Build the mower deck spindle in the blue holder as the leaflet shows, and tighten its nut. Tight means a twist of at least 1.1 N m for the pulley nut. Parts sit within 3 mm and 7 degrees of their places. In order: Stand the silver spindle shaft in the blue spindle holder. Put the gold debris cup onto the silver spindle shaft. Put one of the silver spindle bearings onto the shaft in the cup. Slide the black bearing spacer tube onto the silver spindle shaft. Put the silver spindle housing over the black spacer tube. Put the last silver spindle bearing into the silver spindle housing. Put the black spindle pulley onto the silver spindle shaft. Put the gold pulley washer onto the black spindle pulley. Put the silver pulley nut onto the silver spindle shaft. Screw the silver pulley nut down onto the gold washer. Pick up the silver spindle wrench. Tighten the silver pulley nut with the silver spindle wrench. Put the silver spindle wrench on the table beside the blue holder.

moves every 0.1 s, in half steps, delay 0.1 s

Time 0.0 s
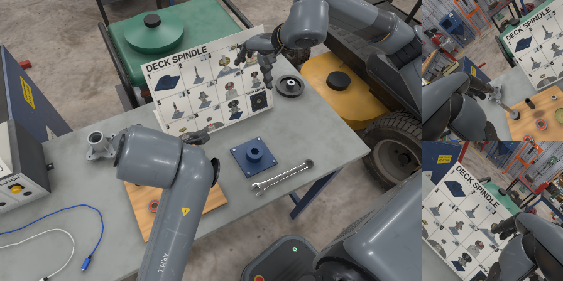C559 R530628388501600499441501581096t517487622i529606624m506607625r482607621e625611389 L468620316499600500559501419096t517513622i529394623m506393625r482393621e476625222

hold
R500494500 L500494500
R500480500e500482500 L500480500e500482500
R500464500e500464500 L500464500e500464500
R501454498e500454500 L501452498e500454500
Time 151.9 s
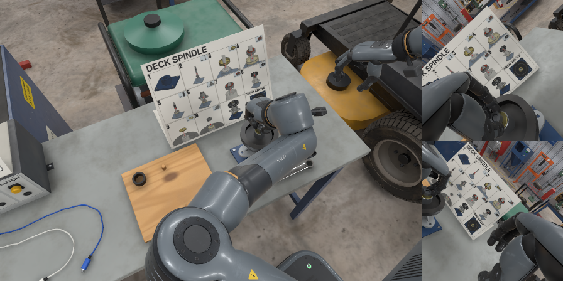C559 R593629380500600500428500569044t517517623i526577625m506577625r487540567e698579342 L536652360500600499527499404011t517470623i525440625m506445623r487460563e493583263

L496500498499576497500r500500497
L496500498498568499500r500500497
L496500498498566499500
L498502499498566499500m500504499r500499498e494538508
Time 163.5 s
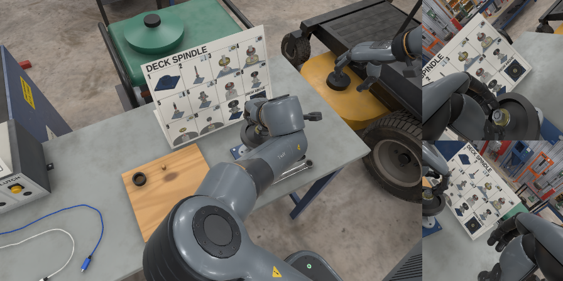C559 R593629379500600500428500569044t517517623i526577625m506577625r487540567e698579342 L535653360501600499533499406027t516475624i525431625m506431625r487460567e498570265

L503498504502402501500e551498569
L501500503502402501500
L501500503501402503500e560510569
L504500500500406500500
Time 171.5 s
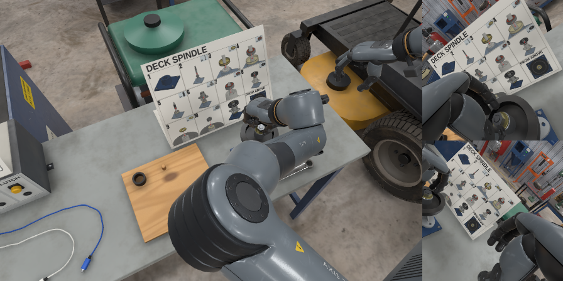C559 R594630380500600500428500569044t517517623i526577625m506577625r487540567e698579342 L536653361501600500576499435027t517475624i525432625m506431624r487460567e508568277

L502500501501398503500
L504500500501412503500e557514556
L504502500500432500500e551506542
L503500499500456500500
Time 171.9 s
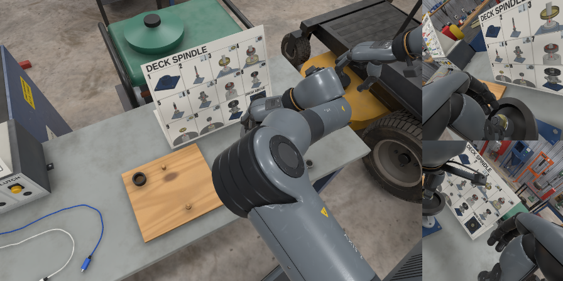C559 R594629380500600500428500569044t517517623i526577625m506577625r487540567e698579343 L536653361500600501600500493027t517475624i525432625m506431624r487460567e517570287

hold
L499500497498496499500
hold
Lt500499500
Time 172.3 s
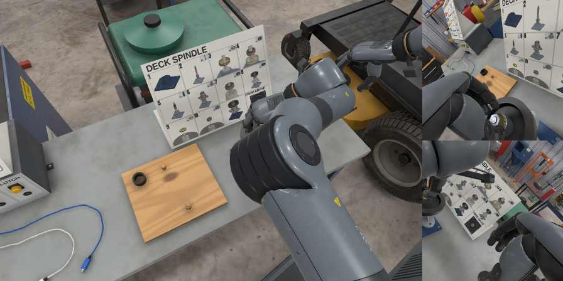C559 R593629379500600500428500569044t517517623i526577625m506577625r487540567e698579342 L536653361500600501599499513027t517475624i525432625m506431624r487460567e521570290

L502500501500504500500t500495500i500505500m500504500
L502500501500508500500t500495500
L500500500500512500500t500495500i500505500m500504500
L498500499500512500500t500501500i500505500m500504500
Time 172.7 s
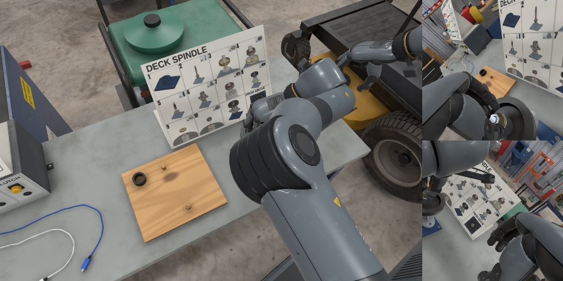C559 R594630380500600500428500569044t517517623i526577625m506577625r487540567e698579342 L537653361500600500600499509020t517472624i525436625m506435624r487460567e520570289

L497500496500512500500t500501500i500505500m500504500
L498500499500512500500i500505500m500504501
L500500500500512500500i499505500m500504501
L500500500500512500500i499506500m500505500
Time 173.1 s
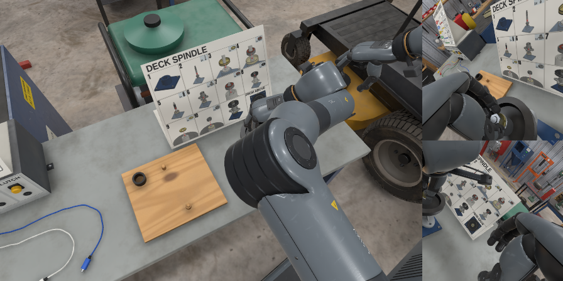C559 R593629380500600500428500569044t517517623i526577625m506577625r487540567e698579342 L536653361500600501600500501017t517473624i525441625m506439625r487460567e519569288

L500500500500516500500i500500499m500506499
L501500498498522499500t500492498i500503498m500502498
L501500498498536499500t501485497i500506498m500503498r500500497e485486480
L498500499500552500500t501485497i499507498m500504498
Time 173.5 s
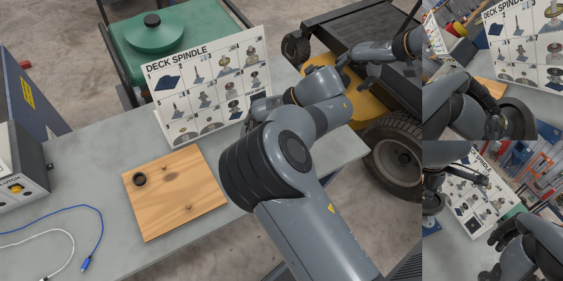C559 R593630380500600500428500569044t517517623i526577625m506577625r487540567e698579342 L536653361501600500599499484014t517473624i524442625m506442625r487460566e516567285

L499498497500572500500t501487497i499508498r500500497
L497500496498590499500t501487496i499509497m500506497r500500497
L495500496498600499500t501485496r500500497e443496433
L494500495498602499500t501484495i499510496m500507497r500500497
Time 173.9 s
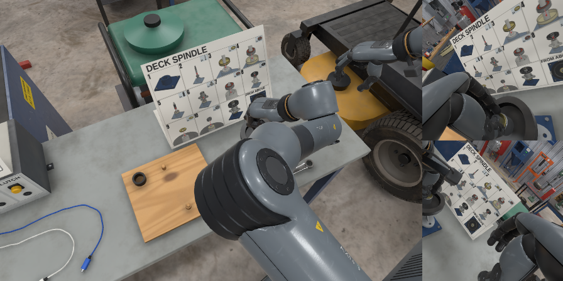C559 R594629380500600500428500569044t517517623i526577625m506577625r487540567e698579342 L536653361500600500579500439012t517471624i524442625m506442625r487460563e509566277

L496502494498604499500r500500497e456502435
L497502496498604499500
L495500496498588499500m500506497r500499498e494482471
L493500497498566499500
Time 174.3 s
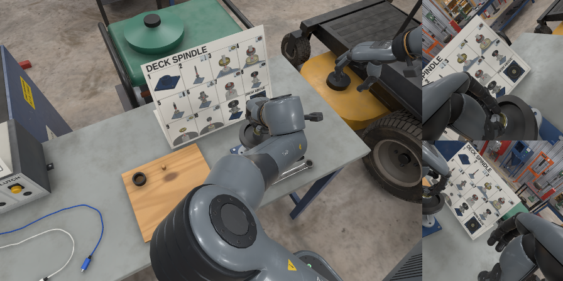C559 R594629380500600500428500569044t517517623i526577625m506577625r487540567e698579342 L536652360500600499513499401012t517471624i524442625m506442624r487460559e500566264

L492500498498550499500
L492500498498546499500i499512496r500499499e511486505
L494500499500546500500e489518499
L494502499498548499500
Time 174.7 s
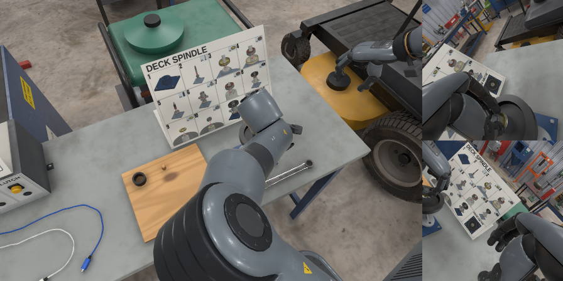C559 R594629380500600500428500569044t517517623i526577625m506577625r487540567e698579342 L536652360500600500465499406011t517470623i525441625m506442624r487458557e501562263

L494504499498552499500
L495504497498554499500
L496504498496564498500
L496506498496582500500e496576536
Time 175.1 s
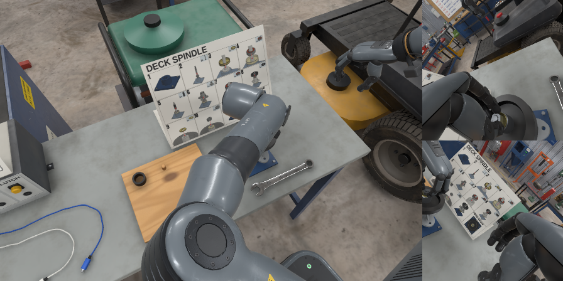C559 R594629380500600500428500569044t517517623i526577625m506577625r487540567e698579342 L536652360499600500435500424011t518469623i525441626m506442624r487458557e495574263

L496506498496594498500
L497506501496600498500t500487496i499514495r500499499e534560574
L497506501496604498500
L497506501496604500500e569534588
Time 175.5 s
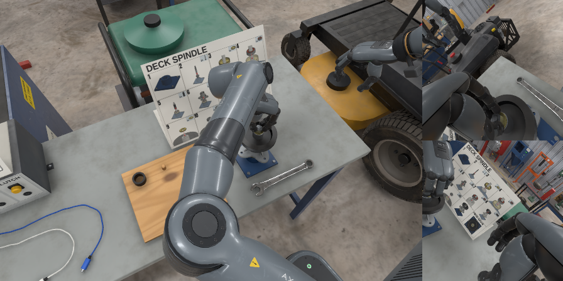C559 R594629379500600500428500569044t517517623i526577625m506577625r487540567e698579342 L535652360499600501402499481011t517469623i525441626m506442624r486458557e498588273

L499504502496604500500
L500504500496606500500i499512495m500505498
L499504497496598500500e588510566
L499504497496578500500t499488497i499516494m500501500
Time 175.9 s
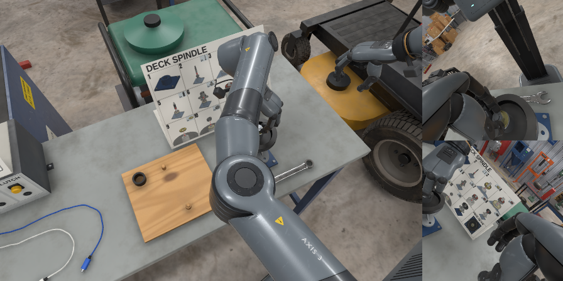C559 R594630380500600500428500569044t517517623i526577625m506577625r487540567e698579343 L536652361500600501418499557009t517468623i525440626m506445623r486457556e514595291

L498502499497554501500
L498504499497526501500
hold
Lt503493498i500505499m500503499r500500501
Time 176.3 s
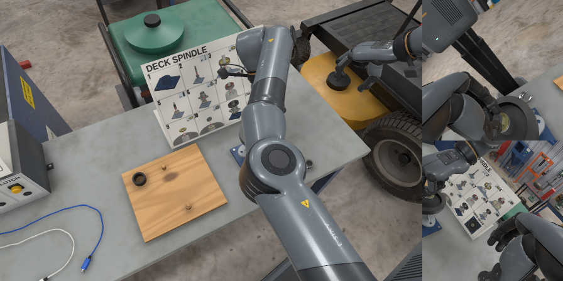C559 R594629379500600500428500569044t517517623i526577625m506577625r487540567e698579343 L536652360500600501448499585002t515464622i524446624m506445623r486457556e524595297

hold
Ri500501500 Lt503491497i500504499m500504498
Rt500495501i501507501m500492496
Rt500485502i502517502m500478484 Lt503489497i500505498m500504498
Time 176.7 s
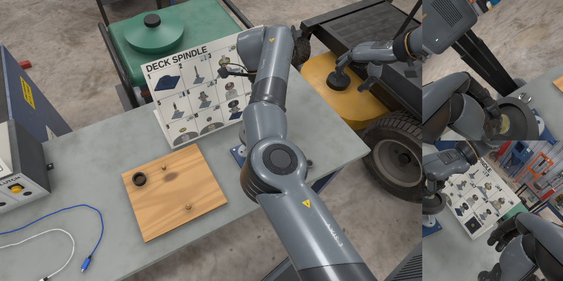C559 R594629379500600500428500569044t517516623i526578625m506576624r487540567e698579342 L536652360500600500448500586001t516464622i524448624m506446623r486457557e525595298

Rt500477500i502522500m500470465
Rt500477497i502519497m500478460
Rm500491474
Rt500493498m500499487
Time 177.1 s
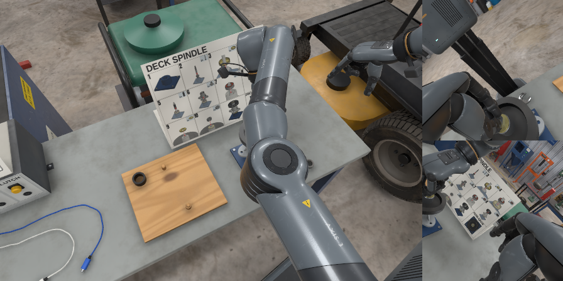C559 R594629379500600500428500569063t517494624i529601625m506545589r487540567e698579342 L536652360500600500448500586001t516464622i524448624m506446624r486457557e525595298

Rm500499494
Rm500500496
hold
hold
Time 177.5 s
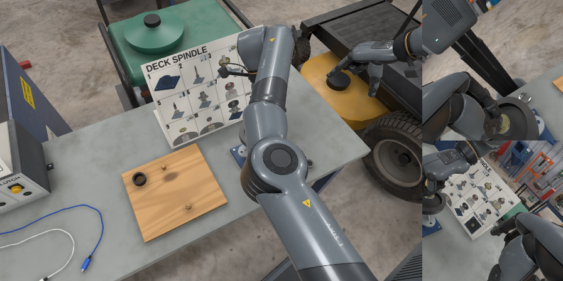C559 R594629379500600500428500569069t517487622i529602625m506544575r487540567e698579342 L536652360500600500448500586001t516464622i524448624m506446624r486457557e525595298

R489520486500506500500t500511502i500498500 L497492501t503490497i500504498
R481540466500514500500t500516501i499492500 L494474499500496500500t502497499i500497500m500497500r500501502
R474554452500520500500t500516496i499490500 L478464496500482500500t500510501i501488501m500486501r500501505
R471558444500522500500t500513490i499492498 L460466490500466500500t500519502i501487501m500481502r500503507
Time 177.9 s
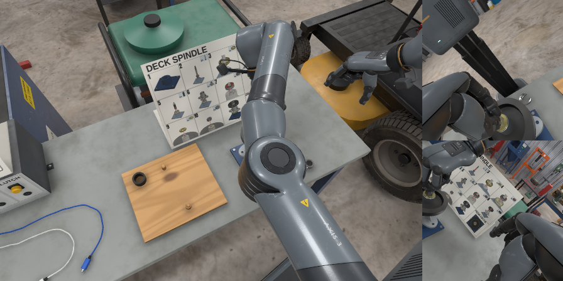C559 R591635375500600500433500574053t517500623i528595626m506544575r487540567e697583345 L535648361499600500446499584000t517460621i524446624m506445623r487458558e524593297

R471560440502522501500t500513485i499492492 L441472485500450500500i501485501m500486501r500502507e450480465
R471562440503524499500t500511489i499489485 L428476483501440498500e441482456
R470562441502524501500t500511494i499489486 L422478483501434498500e436488447
R469562443500524500500t500508499i499490492 L422480483501434498500r500500501e439488442
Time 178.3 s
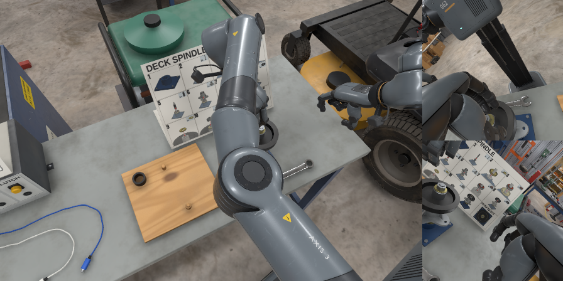C559 R585649362500600501447499585029t517517608i527580614m506544575r487540567e688598355 L521642358499600500417499557032t517478623i526429625m506428624r487460566e514590290

R472562442500524500500t500505500i499491498 L422478483500434500500e445488443
R473562441502524501500i500496500 L422476483502434501500e448486442
R472562442503522499500t501498499i500499499e412568518 L422478483502434501500e454484438
R470562441501522498500t501504498i500494497m500500498r500500498e405542517 L423478481501434498500e462484435
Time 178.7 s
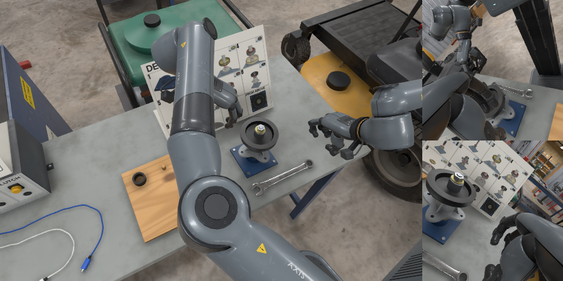C559 R578664348499600502465498594019t517523608i526571609m506544575r487540567e667619364 L502636354499600500400499502033t517478623i526428625m506428624r487460567e499586274

R469564443500524500500t500501500i500498500m500499500r500500501e399520516 L422478483501434498500
R469564450500524500500t500503499i500496499m500500499r500500499e399510512 L422478483502434501500
R468558469500516500500t500499500i500501501m500500501r500500501e415500506 L422478483502434501500
R467552486500508500500t500499501e436492505 L426476483502436501500
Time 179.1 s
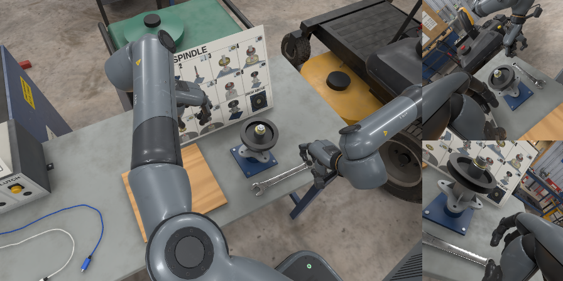C559 R572677338500600502480498598014t518525607i526567608m506544574r487540566e651622366 L486632350500600499409500459034t517478623i526428625m506428624r487460567e493583264

R466546502i500502501e446484501 L438480486502446501500
R466542510e456476503 L452484490502458501500
R468540516e463478502 L473492496500476500500
R470534517e471484501
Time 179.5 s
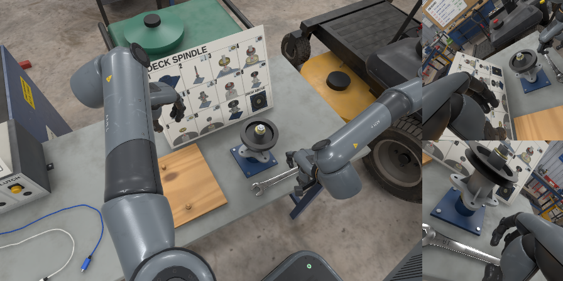C559 R564687339500600503482497598016t517524608i526569609m506544575r487540567e638619367 L474628348500600500431500428034t517478623i526428625m506428624r487460567e490580253

R482518509e482490500
R496506503
hold
hold
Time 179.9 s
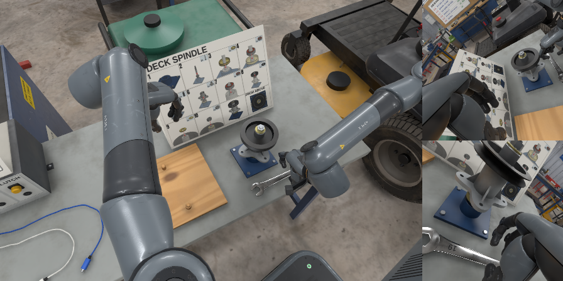C559 R561691341500600502482498598016t517524608i526569609m506544575r487540567e633617367 L473628348500600499431500427034t517478623i526428625m506428624r487460567e490580253

R500498500
hold
R497500501
hold
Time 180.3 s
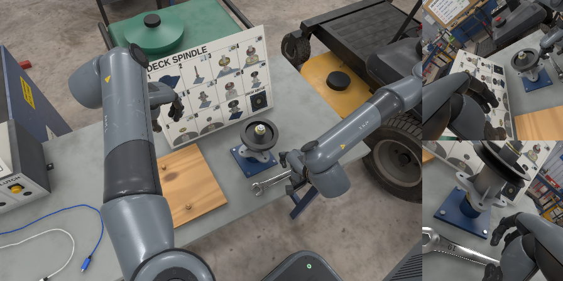C559 R561690341500600502482498598016t517524608i526569609m506544575r487540567e633617367 L473628348500600500431500428034t517478623i526428625m506428624r487460567e490580253

hold
hold
R494518499500502500500t500502499i500499500
R487534500t500504499i500497499m500500498r500500498
R487536498t500501500i500499500m500499500r500500499
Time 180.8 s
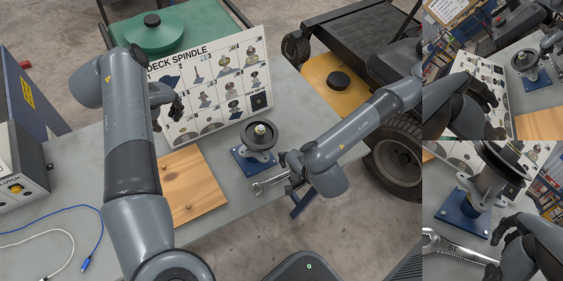C559 R560692341500600502483498598016t517524608i526569609m506544575r487540567e632617366 L474628348500600500431500428034t517478623i526428625m506428624r487460567e490580253

R492528498t500503499i500497499m500500499r500500499
R496522500t500499500i500500501m500500501r500500501
R498516499 L501498498
R502512496
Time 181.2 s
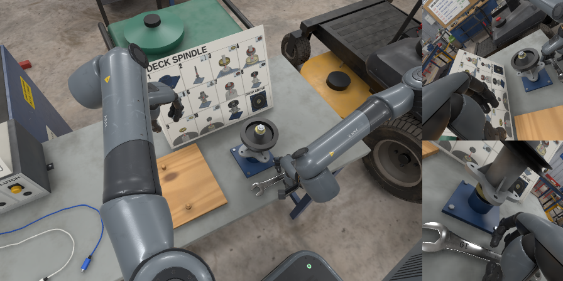C559 R558699341500600502483498598012t518527607i526566608m506544574r487540566e630621365 L473628348500600500431500428034t517478623i526428625m506428624r487460567e490580253

R503510495
R502506496
hold
hold
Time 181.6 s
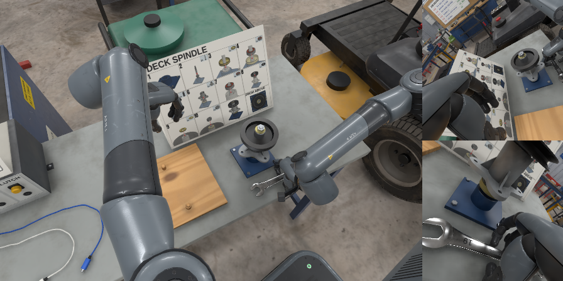C559 R558701340500600502483498598014t517526607i526567609m506544575r487540566e630622364 L473628348500600500431500428034t517478623i526428625m506428624r487460567e490580253

hold
R503502499
hold
R503502499
Rt499499501i500500499
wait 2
Rt500502501i500498500
Rt500504500i500496500
Ri500501500
Rt500503500
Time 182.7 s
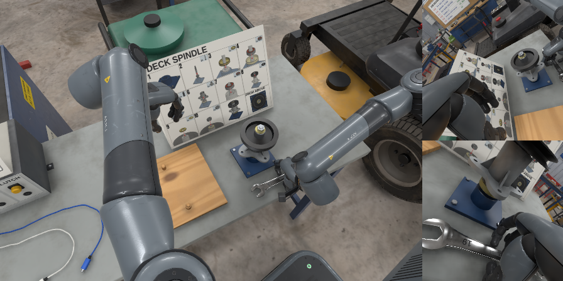C559 R558701340500600502483498598010t518528607i526565609m506544575r487540566e630622364 L473628348500600500431500428034t517478623i526428625m506428624r487460567e490580253

hold
Rt500502501
hold
Rt500502500
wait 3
Rt500497500i500499500
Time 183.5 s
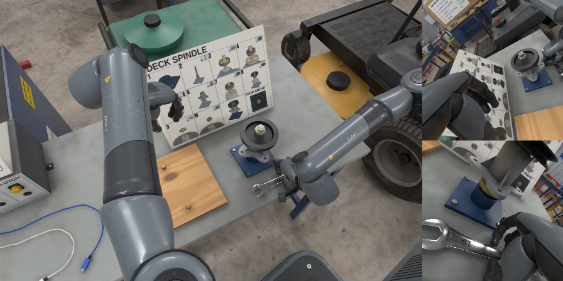C559 R559701340500600502483498598008t518531607i526568608m506544575r487540567e630622364 L473628348500600500431500428034t517478623i526428625m506428624r487460567e490580253

Rt500500499i500497499m500500498r500500499
R500502500t500502499i499495499m500500497r500500497
Rt500504499i499495498m500500497
Ri500496499m500500497r500500497
Rt501504499m500500497r500500497
Rm500500497r500500497
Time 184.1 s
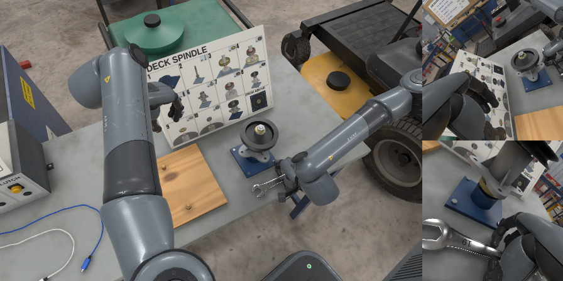C559 R559701340500600502483498598005t517532606i526564607m506544571r487540563e630622364 L473628348500600500431500428034t517478623i526428625m506428624r487460567e490580253

Ri500496499m500500497r500500497
Rm500500497r500500497
Rt500504499m500500497
Rm500500497r500501498
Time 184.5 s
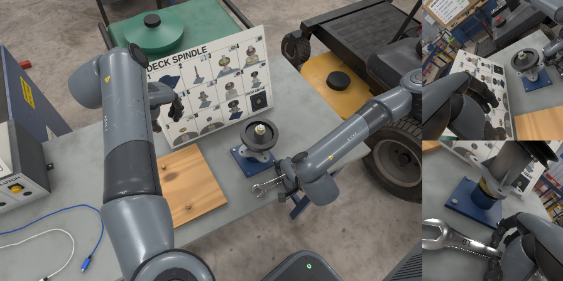C559 R559701340500600502483498598005t518533606i526564608m506544567r487540559e630622364 L473628348500600500431500428034t517478623i526428625m506428624r487460567e490580253

Ri500496499
Rm500501498r500501499
hold
Ri500495498r500501499
hold
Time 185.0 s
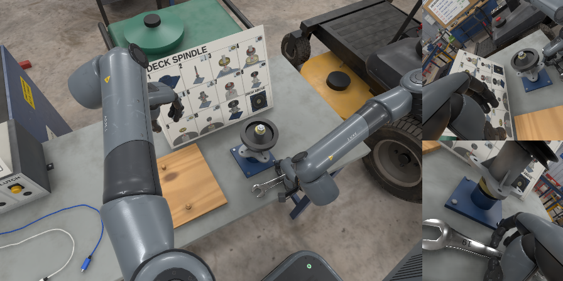C559 R559701340500600502483498598005t517533606i525563608m506545563r486542556e630622364 L473628348500600500431500428034t517478623i526428625m506428624r487460567e490580253

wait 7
R502500501
hold
R500498500
hold
hold
Rt501503499i500498499
Rt501503500i500498500m500500502r500500502
hold
Rm500499503r500499503
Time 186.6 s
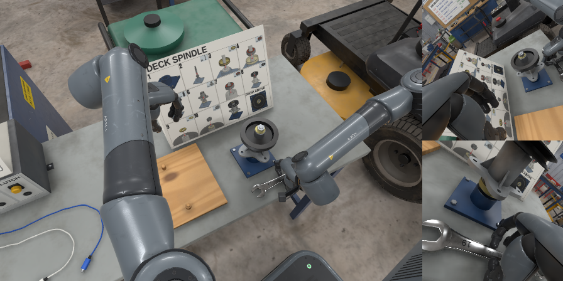C559 R559701340500600502483498598005t517533607i525563608m506545564r487542558e630622364 L473628348500600500431500428034t517478623i526428625m506428624r487460567e490580253

Rm500499503
Rr500499502
Rm500500502
Rm500500502r500500501
Rr500500501
hold
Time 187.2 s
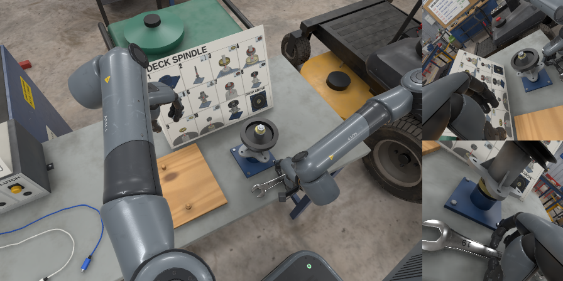C559 R559700340500600503483497598004t517533607i525563609m506544569r487541561e630622364 L473628348500600500431500428034t517478623i526428625m506428624r487460567e490580253

R500500500
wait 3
Rt501502499i500498499
Rt500500499i500499500
Rt500499500i500501500
Rt500498500i500502500
Rt500497500i500503500
Rt500497501i500503500
Rt500497500m500500501
Rt500497500i500500501m500500503r500499503
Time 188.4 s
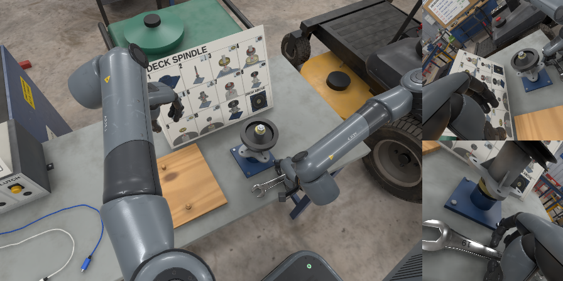C559 R559701340500600502483498598009t517530607i526567609m506544569r487541561e630622364 L473628348500600500431500428034t517478623i526428625m506428624r487460567e490580253

Rt500497500i500499500m500500504r500499504
Rm500500504r500500504
R500502500
hold
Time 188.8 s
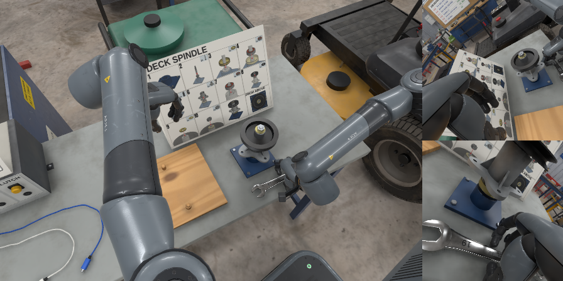C559 R559701340500600502483498598012t517527607i526566609m506544573r487540565e630622364 L473628348500600500431500428034t517478623i526428625m506428624r487460567e490580253

R500504500r500500501
R500504500
R502504501t501499501
hold
R500504500
hold
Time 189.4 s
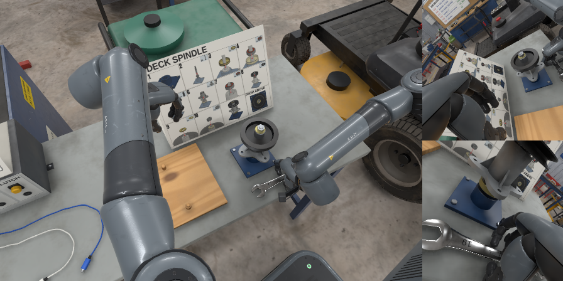C559 R559701340500600502483498598012t517527607i526566609m506544574r487541567e630622364 L474628348500600500431500428034t517478623i526428625m506428624r487460567e490580253

hold
Rt500504501i499495500
hold
Ri500500501
Ri500502500
Rt501499500i500498499
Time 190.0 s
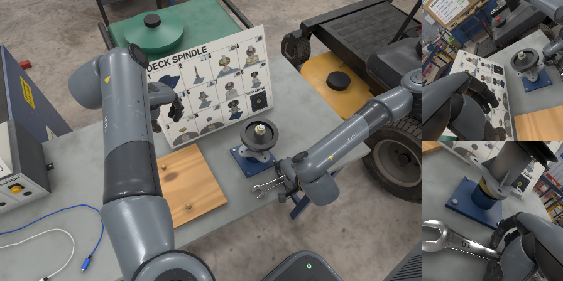C559 R559701340500600502483498598008t517530607i526564609m506544574r487541567e630622364 L474628347500600500431500428034t517478623i526428625m506428624r487460567e490580253

Rt501501499i500495498m500500499r500500498
Rt501503499i500493498m500500497r500500497
Rt501504499r500500497
Rt501505499i500495498m500500497r500500497
Rm500500497r500500497
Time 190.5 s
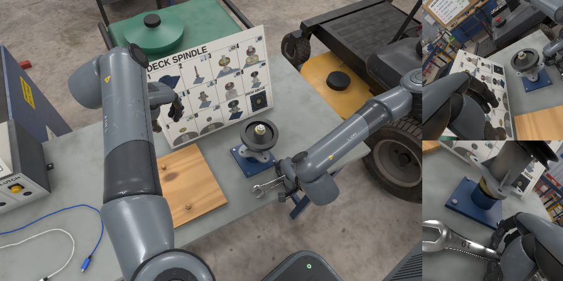C559 R558701340500600502483498598006t517530606i525561608m506544572r487541564e630622364 L473628348500600500431500428034t517478623i526428625m506428624r487460567e490580253

Ri500495498m500500497r500500497
Rm500500497r500500497
Rm500500497
Rm500500497r500501497
